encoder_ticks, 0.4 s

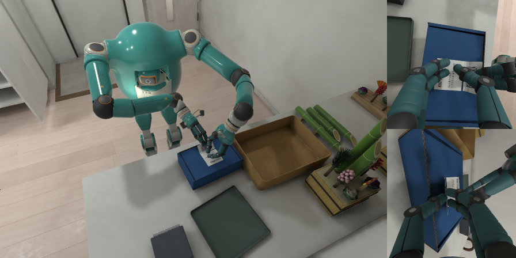R joints 103 25 -87 104 19 -74 103, 548 143 111, 80 35 -49, 50 8 86, 0, tips 0 -17 144, 12 -3 145, -12 -3 144. L joints 82 50 -39 72 -85 84 -133, 617 144 124, 6 -52 -85, -98 -21 6, 6, tips 0 12 146, 12 -11 146, -12 -11 147. Torso joints 427. Base. Camera 1093 -94 897, -61 21 -76, 31 95 1
3224,2333,1058,3230,2259,1206,3217,0,0,-17,144,12,-3,145,-12,-3,144,2985,2622,1602,2866,1075,3008,531,6,0,12,146,12,-11,146,-12,-11,147,427,0,0,2048

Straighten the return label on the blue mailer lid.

3224,2333,1058,3230,2259,1205,3217,0,0,-11,142,12,-9,142,-12,-6,143,2950,2617,1610,2879,1057,2990,526,7,0,12,146,12,-11,146,-12,-11,147,426,0,0,2048
